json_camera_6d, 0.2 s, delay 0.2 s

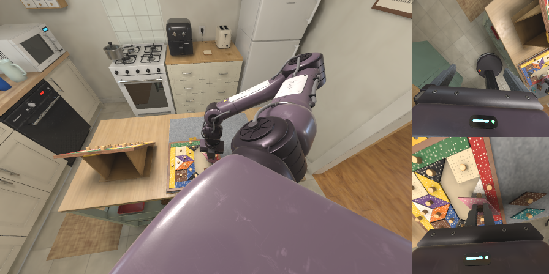R 28 103 719, -1 61 79, 99 8 -6, 13. L -504 174 201, 0 61 79, 54 -66 51, 110. Base. Head -57 52. Camera 718, 0 -61 -79
{"right": {"position": [0.028, 0.103, 0.719], "rotation": [0.103, -0.788, 0.607, 0.995, 0.085, -0.059], "gripper": 0.013}, "left": {"position": [-0.504, 0.174, 0.201], "rotation": [-0.839, -0.432, 0.332, 0.545, -0.664, 0.512], "gripper": 0.110}, "base": [0.000, 0.000, 0.000], "head": [-0.995, 0.913]}

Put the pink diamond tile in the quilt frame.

{"right": {"position": [-0.029, 0.142, 0.705], "rotation": [0.475, -0.701, 0.532, 0.880, 0.381, -0.284], "gripper": 0.008}, "left": {"position": [-0.505, 0.173, 0.201], "rotation": [-0.839, -0.432, 0.333, 0.545, -0.665, 0.511], "gripper": 0.110}, "base": [0.000, 0.000, 0.000], "head": [-0.995, 0.913]}
